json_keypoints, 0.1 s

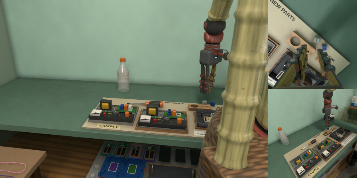R 607 -132 983, -1 0 -100, 37 -93 -1, 26. Base. Camera -277 392 1375, 91 -19 -37, -21 -98 -1
{"arm": {"points": [608.0, -132.1, 1103.0, 598.4, -110.7, 983.1, 615.1, -153.1, 982.9]}, "base": [0.0, 0.0, 0.000]}

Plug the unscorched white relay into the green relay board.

{"arm": {"points": [636.0, -136.4, 1094.9, 631.6, -114.1, 974.9, 639.1, -159.0, 974.9]}, "base": [0.1, 0.1, 0.000]}
